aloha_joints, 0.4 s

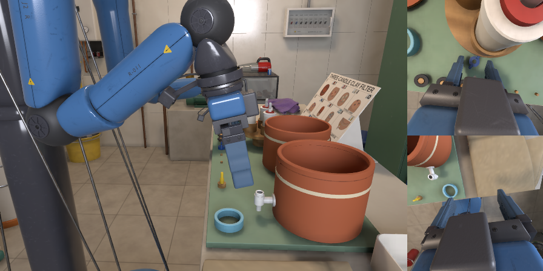R joints 19 -12 139 2 -113 -12, 354 -301 1027, 22 -4 -97, -10 -99 2, 94. L joints 26 -5 95 18 -66 -38, 479 343 853, 50 -7 -87, -14 -99 0, 49. Torso joints 785. Base. Camera 262 -709 1223, 8 94 -33, 100 -9 -1
[0.459, -0.088, 1.657, 0.317, -1.143, -0.672, 0.52, 0.327, -0.216, 2.420, 0.036, -1.976, -0.206, 1.00, 0.785, 0.000, 0.000, 0.000]

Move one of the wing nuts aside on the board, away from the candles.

[0.443, -0.059, 1.566, 0.319, -1.078, -0.676, 0.52, 0.327, -0.217, 2.420, 0.037, -1.976, -0.207, 1.00, 0.785, 0.000, 0.000, 0.000]
